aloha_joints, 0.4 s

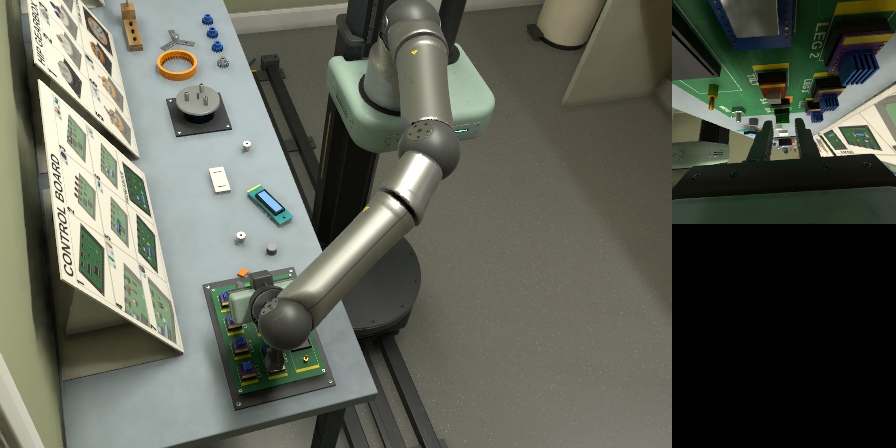R joints 14 83 -60 54 22 97 122, 424 -414 45, -77 -1 -64, 2 -100 0, 28. Torso joints 530. Base. Camera 1128 -618 1087, -59 29 -76, 31 94 11
[0.239, 1.443, -1.053, 0.944, 0.385, 1.696, 2.123, 0.25, 0.530, 0.000, 0.000, 0.000]

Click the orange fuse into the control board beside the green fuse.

[0.103, 1.088, -0.994, 1.549, 0.569, 1.050, 1.728, 0.25, 0.531, 0.000, 0.000, 0.000]
